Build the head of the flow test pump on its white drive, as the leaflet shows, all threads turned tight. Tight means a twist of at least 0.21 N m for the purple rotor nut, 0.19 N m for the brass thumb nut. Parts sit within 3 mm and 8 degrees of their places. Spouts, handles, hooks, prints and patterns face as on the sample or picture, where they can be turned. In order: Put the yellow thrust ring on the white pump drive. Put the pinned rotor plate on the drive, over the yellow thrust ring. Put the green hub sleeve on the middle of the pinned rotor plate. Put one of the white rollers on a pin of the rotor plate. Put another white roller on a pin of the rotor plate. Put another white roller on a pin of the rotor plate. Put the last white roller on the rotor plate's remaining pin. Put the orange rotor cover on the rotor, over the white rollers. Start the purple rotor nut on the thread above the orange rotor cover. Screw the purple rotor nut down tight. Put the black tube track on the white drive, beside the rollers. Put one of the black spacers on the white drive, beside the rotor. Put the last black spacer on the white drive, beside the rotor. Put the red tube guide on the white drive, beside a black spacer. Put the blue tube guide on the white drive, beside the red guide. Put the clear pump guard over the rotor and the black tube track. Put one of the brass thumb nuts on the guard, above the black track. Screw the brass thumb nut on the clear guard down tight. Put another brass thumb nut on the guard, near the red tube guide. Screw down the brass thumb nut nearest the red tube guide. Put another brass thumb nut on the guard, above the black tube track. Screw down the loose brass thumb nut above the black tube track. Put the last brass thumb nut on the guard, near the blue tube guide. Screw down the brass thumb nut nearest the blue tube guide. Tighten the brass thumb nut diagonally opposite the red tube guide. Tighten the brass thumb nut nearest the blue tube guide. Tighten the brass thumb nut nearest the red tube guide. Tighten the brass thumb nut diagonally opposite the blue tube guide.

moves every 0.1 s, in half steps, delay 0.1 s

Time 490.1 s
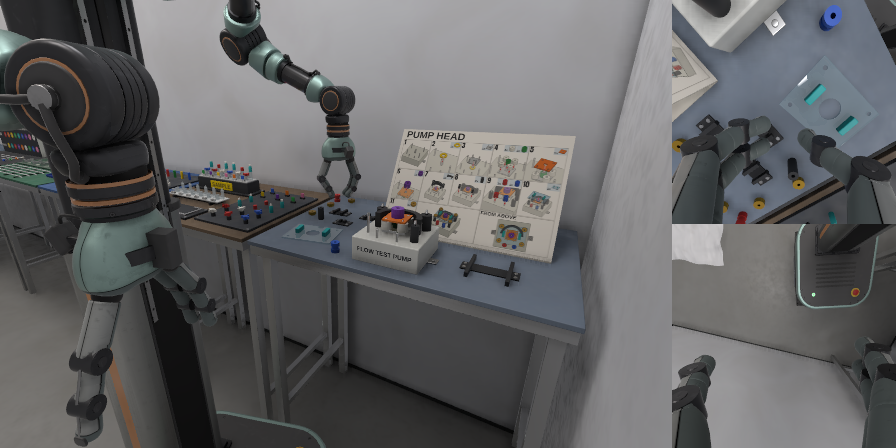C521 R459555314500600500523500597126t500425646i512574647m488574647e383476319 L505560479500600500405500469025t500522645i512480647m488479647e443463511

hold
hold
hold
hold
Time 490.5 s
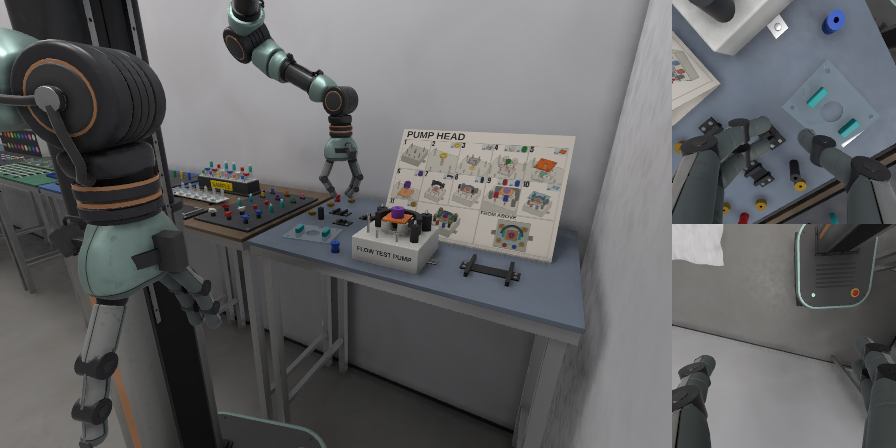C521 R458555315500600500523500597126t500425646i512574647m488574647e382475320 L503560480500600500405500469025t500522645i512480647m488479647e443463511

hold
L495506515
L480516537500498500500
L465524559500496500500
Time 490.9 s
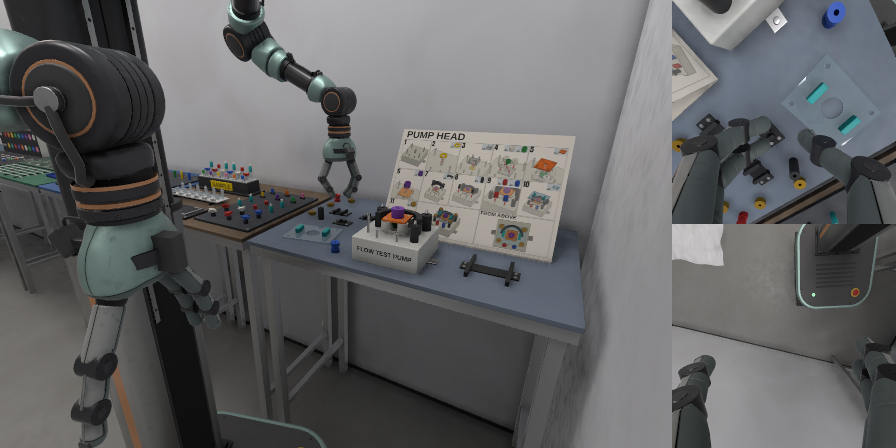C521 R459555314500600500523500597126t500425646i512574647m488574647e382475320 L502562483500600500405500468025t500522645i512480647m488479647e443459514

L457528573500494500500
L454530577500494500500
L457528573500494500500
L466524561
